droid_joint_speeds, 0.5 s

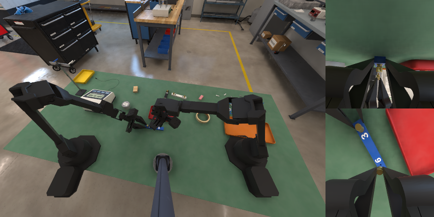R joints 73 34 71 1 76 -164, 207 13 910, -1 -1 -100, 84 -55 -1, 10. L joints 45 15 139 106 44 -150, 224 115 867, -13 -82 -56, 99 -16 1, 19. Head 0 55. Camera -88 0 1508, 57 0 -82, 0 -100 0

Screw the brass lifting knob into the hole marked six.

[0.00, 0.00, 0.07, -0.03, -0.10, -0.05, 0.92, 0.00, 0.00, 0.00, 0.00, 0.00, 0.00, 0.78, 0.00, 0.00]
